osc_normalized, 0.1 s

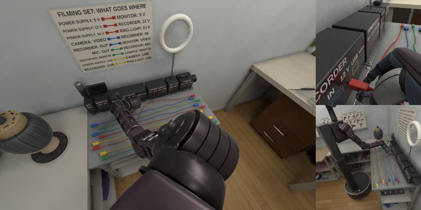R 489 -448 53, 46 -44 -77, -66 -75 3, 3, tips 13 28 104, 13 52 105, 5 36 62, -8 33 56, -18 33 50. Base. Head -59 52. Camera 89 -67 697, 31 -53 -79, -86 -51 0

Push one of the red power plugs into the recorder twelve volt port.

[0.000, 0.000, 0.006, 0.000, 0.000, 0.000, 0.93, 0.000, 0.015, 0.001, 0.000, 0.018, 0.001, 0.000, 0.000, 0.000, 0.000, 0.000, 0.000, 0.000, 0.000, 0.000, 0.000, 0.000, 0.000, 0.000, 0.000]
